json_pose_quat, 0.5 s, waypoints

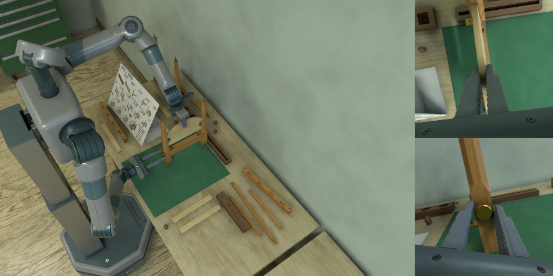R 428 -84 855, 100 -1 0, -1 -94 -34, 35. L 576 -84 1020, 20 0 -98, 0 -100 0, 9. Base. Camera 5 -1095 2448, 35 49 -80, 83 -56 2
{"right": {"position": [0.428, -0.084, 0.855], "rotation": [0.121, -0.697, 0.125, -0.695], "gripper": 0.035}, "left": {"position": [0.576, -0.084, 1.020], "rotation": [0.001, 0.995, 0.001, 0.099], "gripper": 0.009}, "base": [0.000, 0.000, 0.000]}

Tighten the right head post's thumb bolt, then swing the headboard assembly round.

{"right": {"position": [0.427, -0.084, 0.855], "rotation": [-0.317, -0.633, -0.313, -0.634]}, "left": {"rotation": [0.001, 0.995, 0.001, 0.098], "gripper": 0.000}}
